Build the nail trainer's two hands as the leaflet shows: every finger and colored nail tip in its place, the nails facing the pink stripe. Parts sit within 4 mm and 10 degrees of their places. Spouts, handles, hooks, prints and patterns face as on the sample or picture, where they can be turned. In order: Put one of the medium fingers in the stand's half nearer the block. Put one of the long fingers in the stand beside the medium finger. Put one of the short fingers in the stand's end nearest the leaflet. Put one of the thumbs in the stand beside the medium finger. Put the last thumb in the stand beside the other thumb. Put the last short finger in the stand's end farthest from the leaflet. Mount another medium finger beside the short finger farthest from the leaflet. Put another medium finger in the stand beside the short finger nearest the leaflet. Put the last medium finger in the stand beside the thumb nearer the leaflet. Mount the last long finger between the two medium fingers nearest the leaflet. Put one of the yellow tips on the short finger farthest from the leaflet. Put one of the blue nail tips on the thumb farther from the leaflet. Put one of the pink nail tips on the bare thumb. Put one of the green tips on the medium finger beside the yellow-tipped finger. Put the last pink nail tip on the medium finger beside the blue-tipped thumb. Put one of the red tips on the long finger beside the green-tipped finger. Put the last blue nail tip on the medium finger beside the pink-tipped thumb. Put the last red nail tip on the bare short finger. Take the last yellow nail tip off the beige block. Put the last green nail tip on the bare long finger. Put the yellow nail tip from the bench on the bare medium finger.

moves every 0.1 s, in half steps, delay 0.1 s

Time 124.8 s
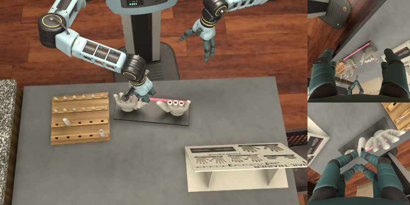C570 R498803370517598495431515570000t519492630i519509630m481505630r481496630e420744404 L545793418482597481571500430112t518566631i519434631m481434631r481566631e615764469

R602498503512574475500
R605500504512574475500
R609502504514572476500
R615508506513564477500
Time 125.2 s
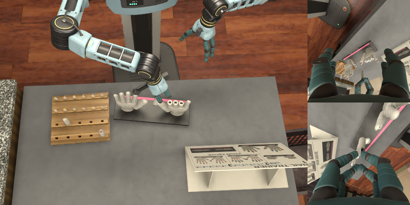C570 R515803370526596493467516593000t519492630i519509630m481505630r481496630e431744403 L545793418482597481571500430112t518566631i519434631m481434631r481566631e615764469

R613512507512552480500e591510503
R596518509508534486500
R570522507
R539522504500508496500
